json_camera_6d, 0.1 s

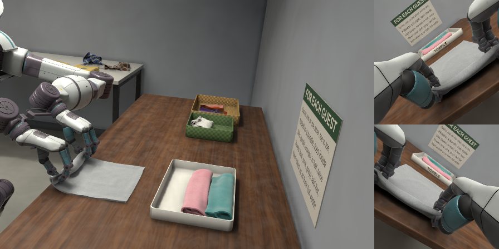R -408 162 1119, 16 95 28, 98 -12 -14, 1, tips 22 49 151, 30 72 154, 6 70 153. L -377 108 1286, 16 95 29, -96 8 28, 0, tips 22 -50 152, 29 -71 154, 5 -68 154. Base. Camera 1402, 9 -94 -33
{"right": {"position": [-0.408, 0.162, 1.119], "rotation": [0.103, -0.299, 0.949, 0.982, -0.121, -0.145], "gripper": 0.001, "thumb": [0.022, 0.049, 0.151], "index": [0.030, 0.072, 0.154], "middle": [0.006, 0.070, 0.153]}, "left": {"position": [-0.377, 0.108, 1.286], "rotation": [-0.239, 0.317, -0.918, -0.958, 0.077, 0.276], "gripper": 0.000, "thumb": [0.022, -0.050, 0.152], "index": [0.029, -0.071, 0.154], "middle": [0.005, -0.068, 0.154]}, "base": [0.000, 0.000, 0.000]}

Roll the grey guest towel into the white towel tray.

{"right": {"position": [-0.427, 0.162, 1.122], "rotation": [0.102, -0.306, 0.947, 0.986, -0.096, -0.138], "gripper": 0.000, "thumb": [0.023, 0.056, 0.149], "index": [0.030, 0.066, 0.151], "middle": [0.006, 0.068, 0.153]}, "left": {"position": [-0.395, 0.107, 1.289], "rotation": [-0.240, 0.319, -0.917, -0.962, 0.051, 0.270], "gripper": 0.000, "thumb": [0.022, -0.057, 0.149], "index": [0.029, -0.063, 0.151], "middle": [0.006, -0.066, 0.153]}, "base": [0.000, 0.000, 0.000]}
